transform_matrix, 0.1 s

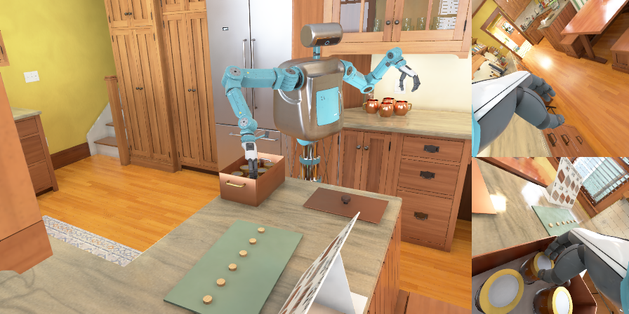R 236 -673 120, 1 -1 -100, 75 -66 1, 33, tips 15 23 124, 24 70 125, 6 71 125. L 325 476 322, 0 0 -100, -99 -15 0, 44, tips 15 -18 124, 24 -76 125, 6 -76 126. Base. Camera 1279 -1594 735, -73 58 -36, 64 77 -5
right matrix: 0.662 0.749 0.013 0.236 0.749 -0.662 -0.005 -0.673 0.005 0.013 -1.000 0.120; gripper: 0.033; thumb: 0.015 0.023 0.124; index: 0.024 0.070 0.125; middle: 0.006 0.071 0.125
left matrix: 0.147 -0.989 0.001 0.325 -0.989 -0.147 -0.002 0.476 0.002 0.000 -1.000 0.322; gripper: 0.044; thumb: 0.015 -0.018 0.124; index: 0.024 -0.076 0.125; middle: 0.006 -0.076 0.126
base: 0.000 0.000 0.000

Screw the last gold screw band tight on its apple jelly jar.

right matrix: 0.906 0.422 0.000 0.235 0.422 -0.906 0.005 -0.675 0.002 -0.004 -1.000 0.110; gripper: 0.037; thumb: 0.015 0.023 0.125; index: 0.024 0.075 0.126; middle: 0.006 0.075 0.127
left matrix: 0.147 -0.989 0.000 0.326 -0.989 -0.147 0.000 0.474 0.000 0.000 -1.000 0.323; thumb: 0.015 -0.017 0.124
